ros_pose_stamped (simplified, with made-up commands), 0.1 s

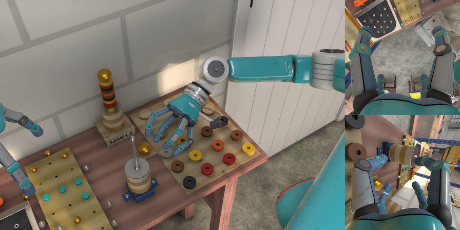R 485 -87 95, 7 89 -46, 72 28 64, 70, tips 0 -45 123, 38 0 123, 0 38 123, -43 0 123. L 507 249 374, 0 0 -100, 0 -100 0, 126, tips 0 73 123, 73 0 123, 0 -73 123, -73 0 123. Camera 109 336 819, 42 -52 -74, -79 -61 -2
right_pose: {position: {x: 0.4849, y: -0.0869, z: 0.0953}, orientation: {x: -0.352, y: -0.779, z: -0.489, w: 0.178}}
right_gripper: {position: 0.0696}
right_thumb: {thumb_x: 0.0000, thumb_y: -0.0447, thumb_z: 0.1233}
right_index: {index_x: 0.0382, index_y: 0.0000, index_z: 0.1230}
right_middle: {middle_x: 0.0000, middle_y: 0.0383, middle_z: 0.1231}
right_ring: {ring_x: -0.0427, ring_y: 0.0000, ring_z: 0.1230}
left_pose: {position: {x: 0.5071, y: 0.2486, z: 0.3736}, orientation: {x: 1.000, y: 0.000, z: -0.001, w: 0.000}}
left_gripper: {position: 0.1261}
left_thumb: {thumb_x: 0.0000, thumb_y: 0.0727, thumb_z: 0.1231}
left_index: {index_x: 0.0728, index_y: 0.0000, index_z: 0.1231}
left_middle: {middle_x: 0.0000, middle_y: -0.0728, middle_z: 0.1231}
left_ring: {ring_x: -0.0728, ring_y: 0.0000, ring_z: 0.1231}

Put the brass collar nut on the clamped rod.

right_pose: {position: {x: 0.4858, y: -0.1313, z: 0.0733}, orientation: {x: -0.355, y: -0.811, z: -0.434, w: 0.166}}
right_gripper: {position: 0.0670}
right_thumb: {thumb_x: 0.0000, thumb_y: -0.0418, thumb_z: 0.1233}
right_index: {index_x: 0.0382, index_y: 0.0000, index_z: 0.1232}
right_middle: {middle_x: 0.0000, middle_y: 0.0383, middle_z: 0.1233}
right_ring: {ring_x: -0.0400, ring_y: 0.0000, ring_z: 0.1230}
left_pose: {position: {x: 0.5070, y: 0.2486, z: 0.3738}, orientation: {x: 1.000, y: 0.000, z: -0.001, w: 0.000}}
